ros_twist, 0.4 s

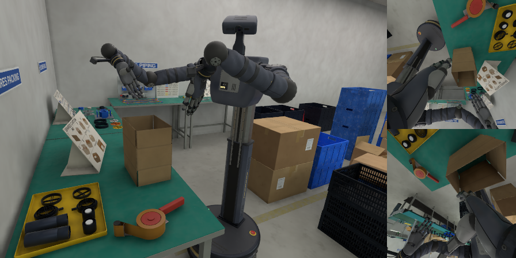R 583 -215 521, -2 99 -10, -24 -10 -97, 96, tips 15 -36 106, 21 130 107, 5 131 108, -13 131 104, -31 125 83. L 592 45 516, -5 -99 -14, 33 -15 93, 30, tips 56 -104 74, 26 -144 97, 4 -153 102, -18 -145 98, -40 -123 85. Base. Camera 1210 601 625, -76 -58 -30, -62 78 5

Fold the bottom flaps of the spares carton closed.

right_twist: {linear: {x: -0.038, y: -0.064, z: -0.064}, angular: {x: -0.35, y: -0.85, z: 0.49}}
right_gripper: {position: 0.096}
right_thumb: {thumb_x: 0.002, thumb_y: 0.031, thumb_z: 0.025}
right_index: {index_x: 0.000, index_y: -0.036, index_z: 0.029}
right_middle: {middle_x: -0.001, middle_y: -0.035, middle_z: 0.029}
right_ring: {ring_x: 0.000, ring_y: -0.036, ring_z: 0.028}
right_little: {little_x: 0.006, little_y: -0.025, little_z: 0.027}
left_twist: {linear: {x: -0.048, y: -0.069, z: -0.027}, angular: {x: -0.07, y: -0.33, z: -0.54}}
left_gripper: {position: 0.030}
left_thumb: {thumb_x: 0.000, thumb_y: 0.000, thumb_z: 0.000}
left_index: {index_x: 0.000, index_y: 0.000, index_z: 0.000}
left_middle: {middle_x: 0.000, middle_y: 0.000, middle_z: 0.000}
left_ring: {ring_x: 0.000, ring_y: 0.000, ring_z: 0.000}
left_little: {little_x: 0.000, little_y: 0.000, little_z: 0.000}
cmd_vel: {linear: {x: 0.000, y: 0.000}, angular: {z: 0.000}}
